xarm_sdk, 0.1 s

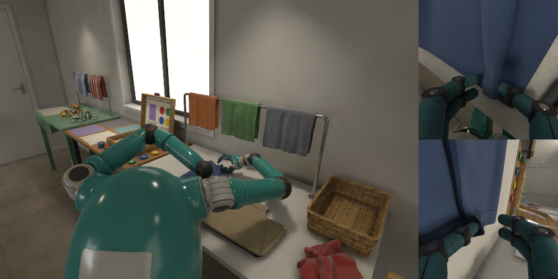R 673 -249 52, 50 76 -41, 10 42 90, 29, tips 0 -24 145, 12 22 146, -12 23 147. L 266 -104 41, 17 34 -93, -20 -91 -36, 29, tips 0 24 146, 12 -23 147, -12 -23 147. Base. Camera -564 -257 695, 93 6 -36, 7 -100 0
right.set_servo_cartesian([673.4, -248.7, 52.2, 114.5, 7.8, 150.2])
right.set_gripper_position(195)
right.move_thumb(0.0, -23.5, 145.5)
right.move_index(11.5, 22.5, 146.4)
right.move_middle(-11.5, 22.5, 146.7)
left.set_servo_cartesian([265.6, -103.5, 41.2, -158.5, -4.8, -14.5])
left.set_gripper_position(197)
left.move_thumb(0.0, 23.7, 145.6)
left.move_index(11.5, -22.5, 146.7)
left.move_middle(-11.5, -22.5, 146.8)
base.move(0.0, 0.0, 0.0)

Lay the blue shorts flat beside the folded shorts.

right.set_servo_cartesian([661.5, -262.9, 62.7, 115.8, 7.6, 150.4])
right.set_gripper_position(201)
right.move_thumb(0.0, -23.8, 145.6)
right.move_index(11.5, 22.3, 146.5)
right.move_middle(-11.5, 22.4, 146.8)
left.set_servo_cartesian([262.5, -108.8, 53.9, -160.3, -4.3, -14.8])
left.set_gripper_position(194)
left.move_thumb(0.0, 23.6, 145.5)
left.move_index(11.5, -22.6, 146.8)
left.move_middle(-11.5, -22.3, 146.9)
